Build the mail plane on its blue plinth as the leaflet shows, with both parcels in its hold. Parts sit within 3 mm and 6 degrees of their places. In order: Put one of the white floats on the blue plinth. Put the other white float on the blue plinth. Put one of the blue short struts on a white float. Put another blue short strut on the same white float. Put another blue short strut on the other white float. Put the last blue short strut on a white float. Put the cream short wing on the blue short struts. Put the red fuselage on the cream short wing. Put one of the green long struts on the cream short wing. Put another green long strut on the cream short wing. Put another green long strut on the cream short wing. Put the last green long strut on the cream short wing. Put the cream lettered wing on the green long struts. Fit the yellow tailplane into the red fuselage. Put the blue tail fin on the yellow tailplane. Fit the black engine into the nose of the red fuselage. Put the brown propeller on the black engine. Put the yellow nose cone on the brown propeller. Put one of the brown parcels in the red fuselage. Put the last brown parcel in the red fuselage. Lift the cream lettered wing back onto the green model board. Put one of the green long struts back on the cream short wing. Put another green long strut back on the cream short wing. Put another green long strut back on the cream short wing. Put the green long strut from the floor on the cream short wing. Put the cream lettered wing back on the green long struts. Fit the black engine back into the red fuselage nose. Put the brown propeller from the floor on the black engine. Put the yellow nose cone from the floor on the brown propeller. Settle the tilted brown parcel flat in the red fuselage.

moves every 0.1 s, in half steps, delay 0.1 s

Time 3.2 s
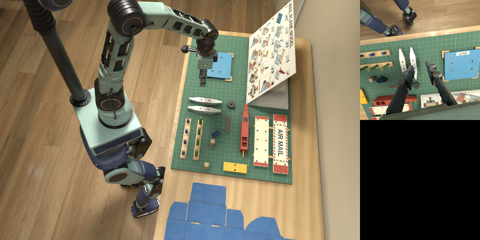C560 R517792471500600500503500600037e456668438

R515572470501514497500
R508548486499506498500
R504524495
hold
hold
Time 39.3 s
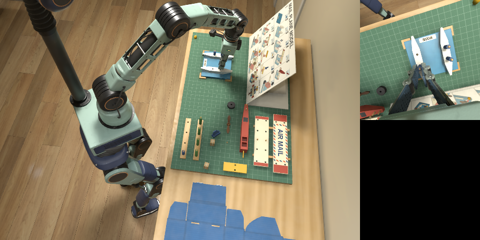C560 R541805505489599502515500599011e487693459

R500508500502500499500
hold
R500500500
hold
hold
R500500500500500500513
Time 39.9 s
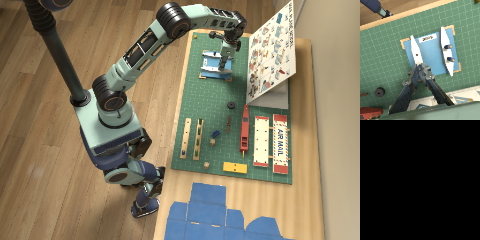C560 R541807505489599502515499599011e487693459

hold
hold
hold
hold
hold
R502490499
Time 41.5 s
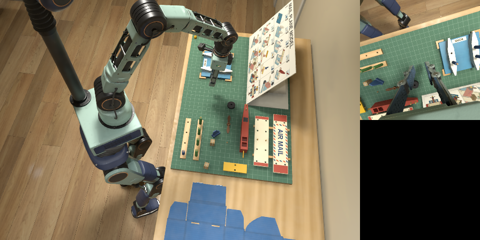C560 R525792469490599502515499599032e466673439

R449496381
R452500382
R452502379
R454504383
R453508381
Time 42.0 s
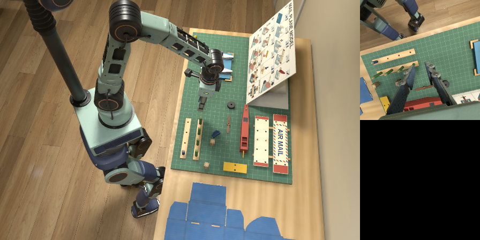C560 R512792436490599503515499599032e452667430

R452512379
R456516382
R458522385
R462528395
R470534420
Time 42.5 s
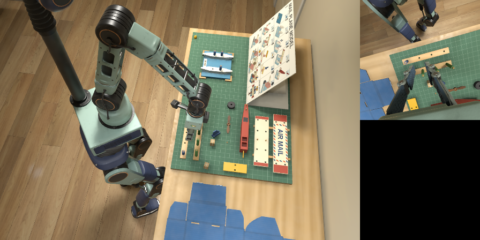C560 R500797407489599503515499599032e448666425

R481536453
R492528479
R499514494
hold
hold
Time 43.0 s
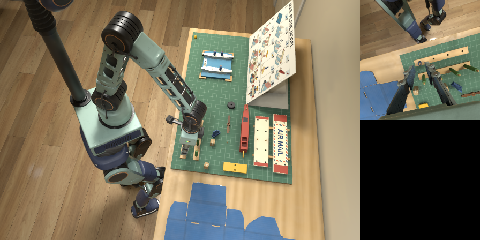C560 R496804397489599502515500599032e453667421

hold
R498522501
R496544500498500501500
R496546500
R496532500500500500476
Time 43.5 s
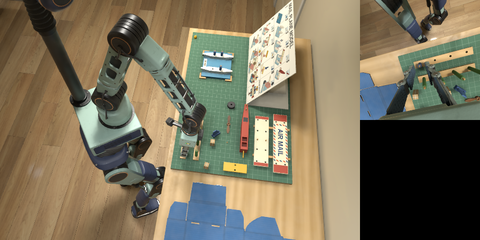C560 R496810397488599501515501599032e457669420

R496516500
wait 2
R500500500
hold
R500498500500500500496
R501484502
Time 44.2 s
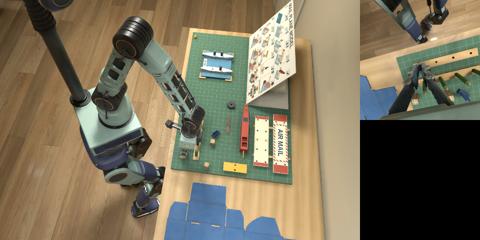C560 R495813398489599501515500599011e460670418

R501470506
R502468529
R503472559
R509478593
R515482613
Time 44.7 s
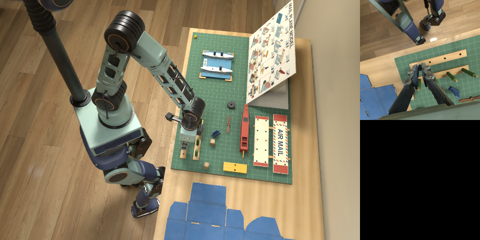C560 R496806407489599501515501599011e452667425

R520486619
R524488621
R529492621
R534492622
R537492618e532510522
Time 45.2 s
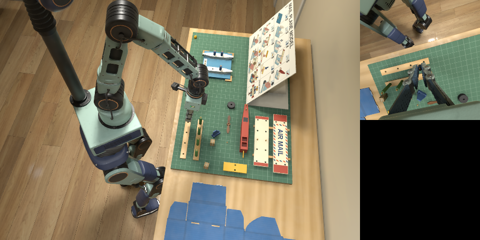C560 R503802440489599500515502599011e454667433

R539492619
R542494615
R546494617
R548496614
R551496614
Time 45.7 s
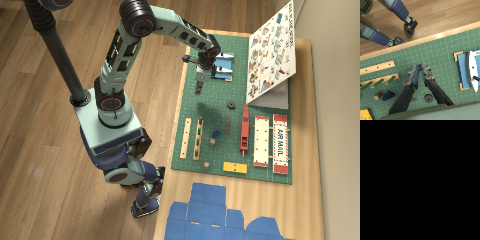C560 R513800469488599500515501599011e463671440

R553498611
R554500605
R553504599
R546510580
R531518551
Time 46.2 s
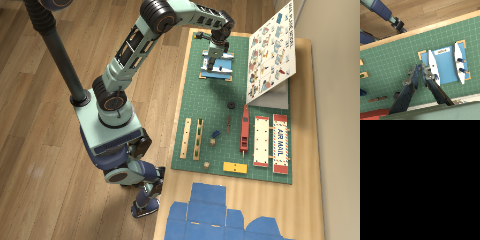C560 R527800499488599500515501599011e477682454

R516524523
R507516508
R503506501502500499500
hold
hold
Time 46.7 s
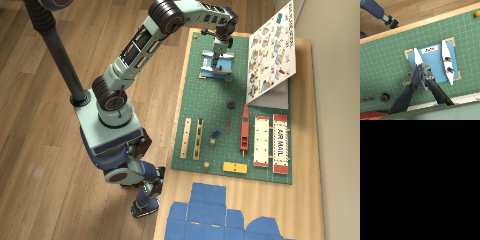C560 R532804506489599502515500599011e482688459

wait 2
R499502498
R499508498
R502510499
R502512499
R500510500
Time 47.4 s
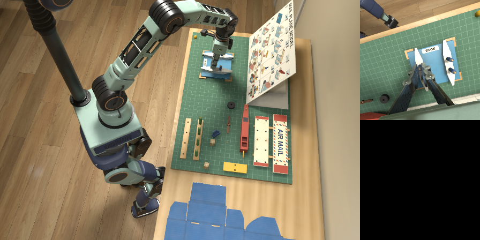C560 R532805506489599502515500599011e482688459

R498506501
hold
R500500500
hold
R500500500500500500513
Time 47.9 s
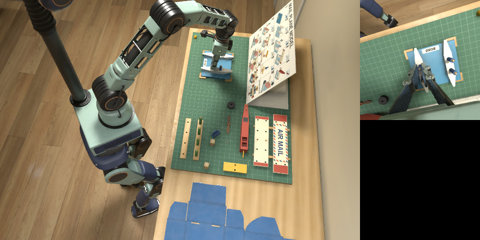C560 R532806506489599502515500599011e482689460

hold
hold
hold
R502498499
R502484499
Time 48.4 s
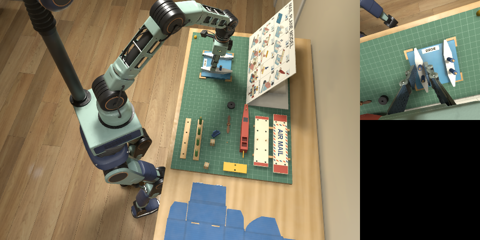C560 R532806506489599502515500599024e482689460

R505468497
R511460487502498499500
R517462471502494499540
R531470444502482499540
R545480419503468498540
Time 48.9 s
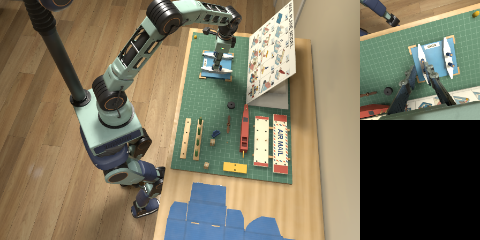C560 R535798501490599502511499599030e480686456

R551490403504456495533
R552496396504446495500
R552500393504442495500
R553504395504442495500e519506439
R552506396501444495500e520510441
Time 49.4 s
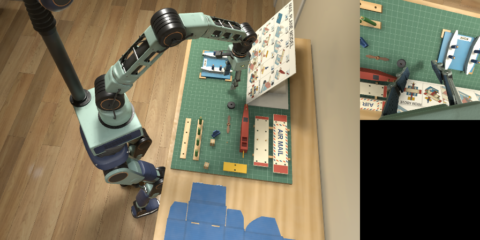C560 R549796474493600502465496593068e483684442

R552506396501444495500
R553506398501444495500
R552510393501442495500
R552512396501442495500
R552514396501444495500
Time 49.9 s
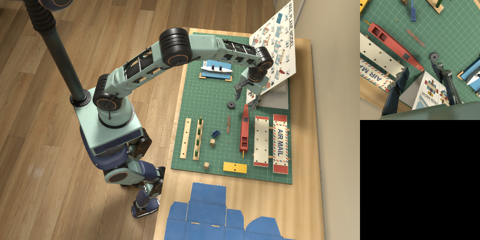C560 R563798444496600501421497561068e489688426

R551516399501444495500
R551520399499446494500
R548524405499456494500
R538528423500472496500
R525530449499486498500
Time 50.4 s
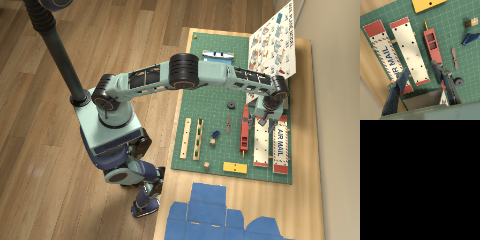C560 R577803417500600500402500519068e496698411

R513528476499494498500
R505516492
hold
R500500500
hold
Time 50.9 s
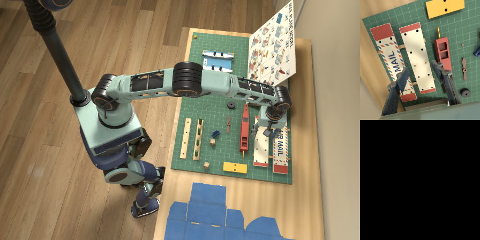C560 R579808412501600500401501515068e498703407

R498504501
R498520501
R498536501498500501500
R500538500
R500528500500500500487
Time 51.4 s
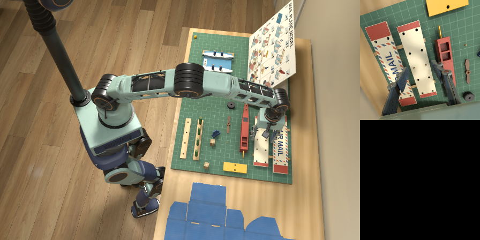C560 R579814412500600499401500515068e500706408

R500514500
hold
R498500501
R498496501
R497480499
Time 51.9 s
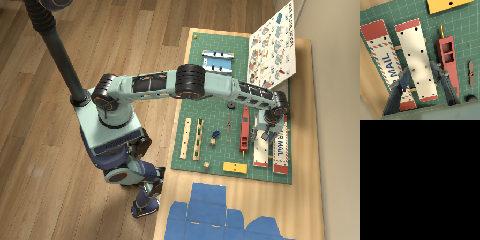C560 R579816412500600499401501515059e500707407

R492460502500500500494
R470442516
R445434533
R430440559
R429452583e449440528
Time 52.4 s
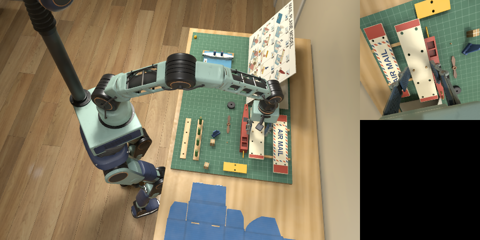C560 R571803417502600499401502515059e493696409

R436466602
R443476607
R448484611
R455488614
R459490618
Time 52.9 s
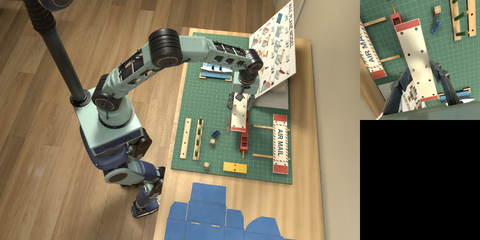C560 R553795449501600499401501515059e481682423

R462494619
R464496618
R468498620
R472502620
R472504620
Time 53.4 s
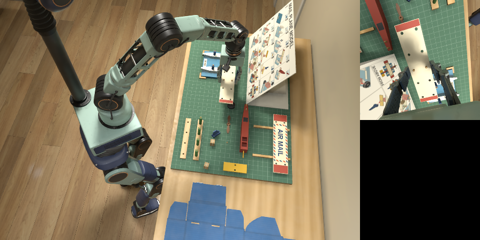C560 R544794482501600499401501515059e481682437

R475506621
R478510618
R482514609
R487518590e520530544
R490522560
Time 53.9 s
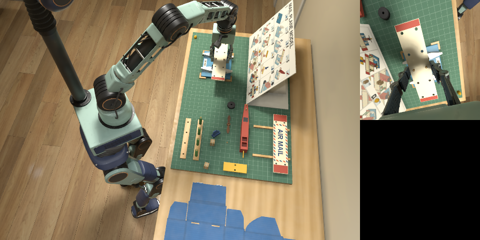C560 R538797510501600499401501515059e485688451

R495524531
R499516510
hold
hold
hold
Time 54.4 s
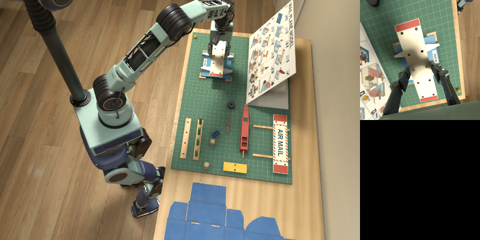C560 R538801517501600500401501515059e488692456

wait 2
R500502500
R500506500
R500510500
R500510500
R500510500
hold
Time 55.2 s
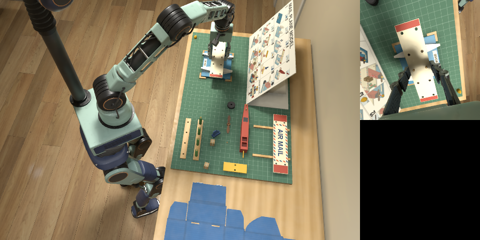C560 R538803517501600500401501515059e488693456

R500502500
hold
hold
R500500500500500500513
hold
hold
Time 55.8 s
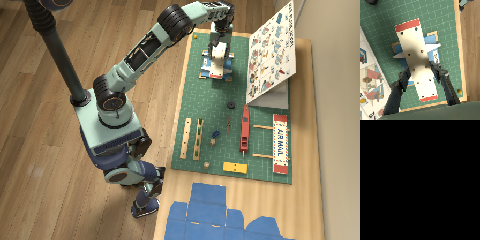C560 R538804517501600500401501515066e488693456

hold
R500490500
R500474500
R503464489
R507466470
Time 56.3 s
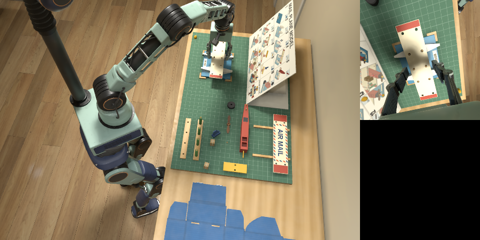C560 R538801517501600500401501515072e488692456

R514476442501500502478
R523482414
R528488392
R530492384
R528496385
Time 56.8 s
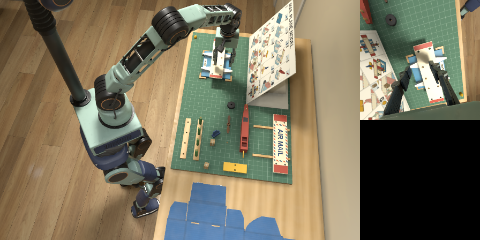C560 R542795498501600500401500515050e484686444

R531498381
R532500383
R531502381
R531502381
R531504381
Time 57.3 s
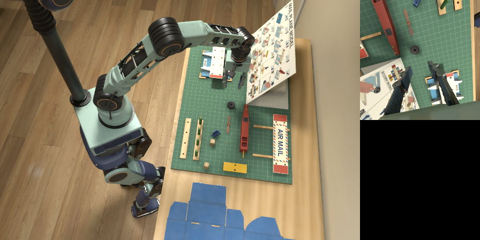C560 R551794462500600501401500515050e482682426

R530506384
R530508384
R530512391e509516450
R527518397e511520453
R520522425e511520468
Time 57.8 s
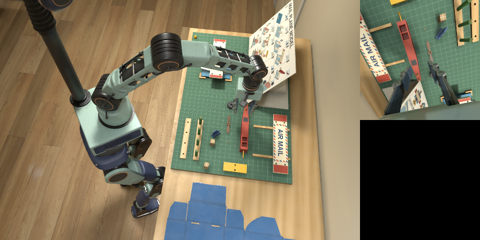C560 R558796433500600500401500515050e484685415

R511528456
R506522482
R501512495
hold
hold
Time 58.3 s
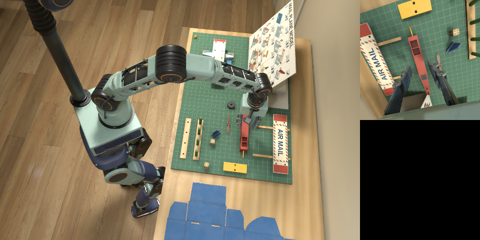C560 R561802421500600500401500515050e486689410

hold
R500522500
R500542500497500499500
R500546500
R500540500
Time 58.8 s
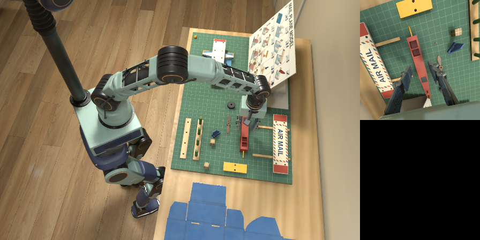C560 R561806421500600499401500515050e488690410

R499532498
R500524500502500499475
R500512500
hold
hold
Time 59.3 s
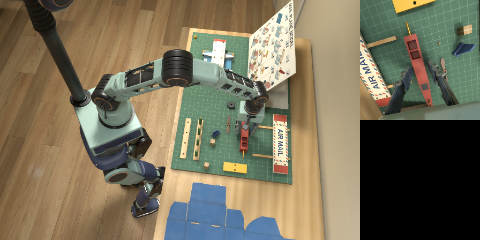C560 R561814421500600499401501515038e491693410

hold
hold
R501496502
R499484505500500500493
R496468512500502500504
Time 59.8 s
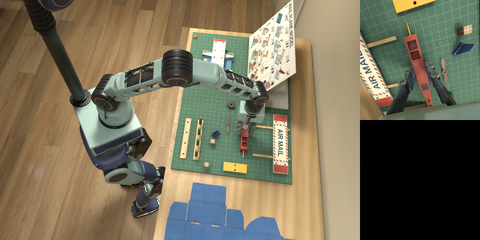C560 R561813422501600499401501515029e490693410

R487458536500510500500
R477452563498522501500
R472454585498538501500
R468456601500552500500
R466460610501558502500
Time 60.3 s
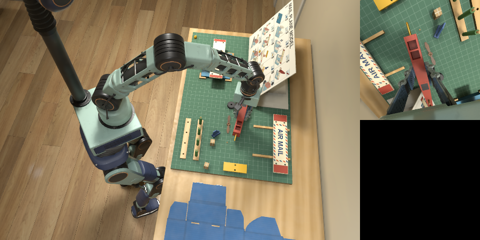C560 R556802437501600499407501537029e485686418

R466464610501560502500
R467470611500560500500
R468474613502560499500
R470478612503560501500
R471480614501560502500
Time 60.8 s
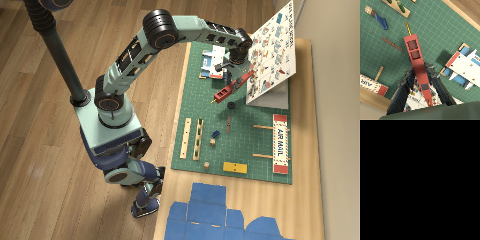C560 R547793468501600499441501581029e478680435

R470484616500560500500e494504553
R472488615500560500500
R473492617502562499500
R473498614502558499500
R475508606502546499500
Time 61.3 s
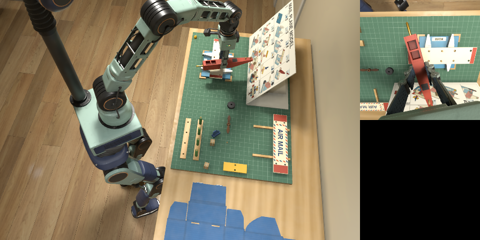C560 R539790500501600499495501600029e476681451

R481516589502530499500
R491522555502516499500
R497526525
R500518507
hold
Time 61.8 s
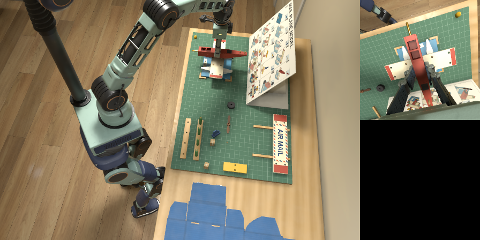C560 R536795517501600500515500599029e477687463

hold
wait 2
R499500498
R499502498
R499506498
R499508498
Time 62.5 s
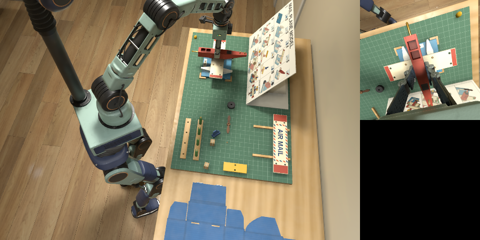C560 R536795517501600500515500599029e477687463

R500508500
R500508500
R500508500
R500506500
hold
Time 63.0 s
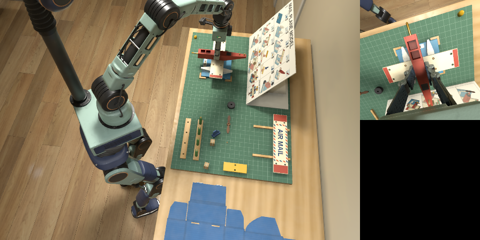C560 R536798517501600500515500599029e478688464

hold
hold
R501500502
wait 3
R501500502500500500513
hold
